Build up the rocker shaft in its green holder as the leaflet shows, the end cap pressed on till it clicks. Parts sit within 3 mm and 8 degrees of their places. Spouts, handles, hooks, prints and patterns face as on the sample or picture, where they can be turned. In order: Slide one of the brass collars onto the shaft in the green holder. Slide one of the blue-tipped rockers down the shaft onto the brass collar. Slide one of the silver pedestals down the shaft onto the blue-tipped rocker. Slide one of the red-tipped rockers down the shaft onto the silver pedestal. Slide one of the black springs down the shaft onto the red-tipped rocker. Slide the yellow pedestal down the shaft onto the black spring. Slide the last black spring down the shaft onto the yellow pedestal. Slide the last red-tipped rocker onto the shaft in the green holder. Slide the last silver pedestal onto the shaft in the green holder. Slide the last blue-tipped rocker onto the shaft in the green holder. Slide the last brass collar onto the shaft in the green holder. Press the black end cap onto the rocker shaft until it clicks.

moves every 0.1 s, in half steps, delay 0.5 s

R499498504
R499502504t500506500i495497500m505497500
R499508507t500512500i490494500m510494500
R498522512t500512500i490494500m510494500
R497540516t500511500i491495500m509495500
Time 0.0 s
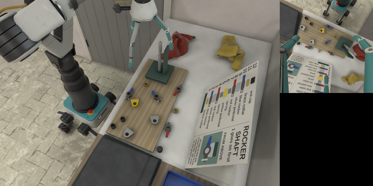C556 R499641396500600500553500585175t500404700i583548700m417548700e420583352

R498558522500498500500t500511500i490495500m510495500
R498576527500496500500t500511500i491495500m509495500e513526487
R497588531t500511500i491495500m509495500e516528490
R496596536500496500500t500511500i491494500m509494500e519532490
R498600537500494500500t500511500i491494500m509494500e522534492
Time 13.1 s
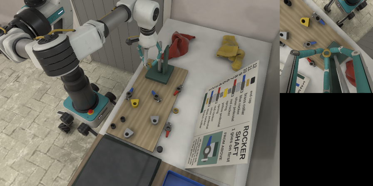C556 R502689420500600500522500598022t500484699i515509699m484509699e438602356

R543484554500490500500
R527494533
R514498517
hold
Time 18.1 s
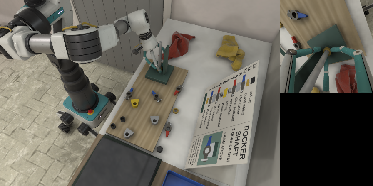C556 R516717436531594485495517598035t500475700i518511698m478512700e452612374

R421488523500500503500i490493498
R417490496501498506500i490493497
R415488465504498508500i492495498
R413486430505496512500
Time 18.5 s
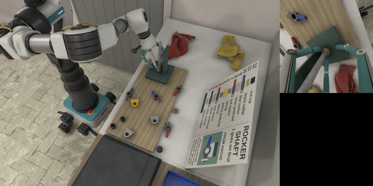C556 R513716437531594486495517598049t500475700i535522703m477513700e452611373

R415484405507496514500e425480390
R419486388506496515500
R424488379506496515500
R428496377504496517500
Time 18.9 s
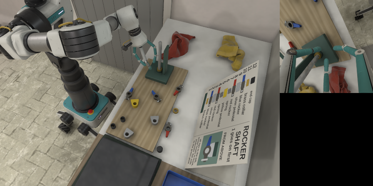C556 R502714440530594486494517598041t500475700i525515700m477513700e450607373

R434504382506494515500
R444518398506496515500
R457530420504496511500e433522434
R471536450e462522461
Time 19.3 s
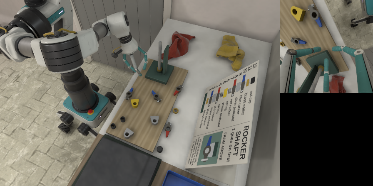C556 R489712426524596490491513599039t500475700i523513700m477513700e441604358

R483536473500498506500
R492526491
hold
hold
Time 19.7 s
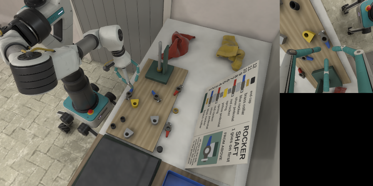C556 R479713408517598493488509599039t500475700i523513700m477513700e426605342

hold
hold
R502508501
R502518501
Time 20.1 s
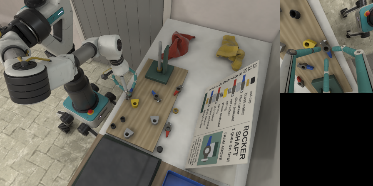C556 R476719403514599494486508599039t500475700i523513700m477513700e421608337

R502528501
R500530500
R500524500
R500516500t500501500i498499500m502499500
R500508500t500504499i494497498m506497498
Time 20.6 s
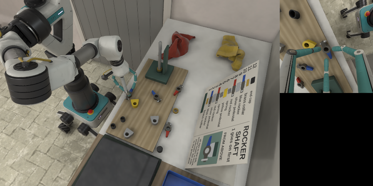C556 R476720403514599494486508599039t500475700i523513700m477513700e422609337

R501504498t500501500i498499500m502499500
R501502496
R501500496
hold
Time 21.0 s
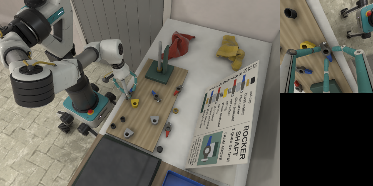C556 R476724403514599494486508599039t500475700i523513700m477513700e423612337

hold
hold
Rt500505500i496497500m505497500
hold
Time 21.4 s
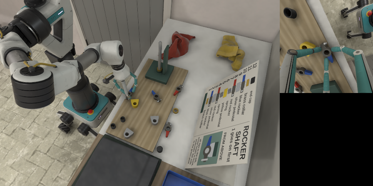C556 R476725402514599494486508599035t500476699i520512699m480512700e423613336

Rt500505500i495497500m505497500
Rt500502499i496498499m503499499
Rt500506498i491494497m508497497
Rt500510496i486491494m513494495
Rt500511497i485490494m513494495
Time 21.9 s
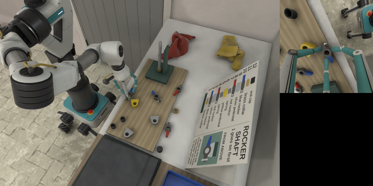C556 R476725402514599494486508599031t500479700i519511700m482510700e423613336

Rt500509497i485490494m512495496
hold
Ri486490495m511496497
hold
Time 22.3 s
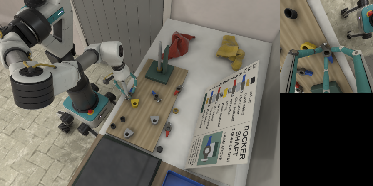C556 R476725401514599494486508599027t500481699i519511700m484508699e423613336

hold
R499482502
R500464503m512497497
R508430509
R516400518e483432517
R531374531500502500500
R544364544
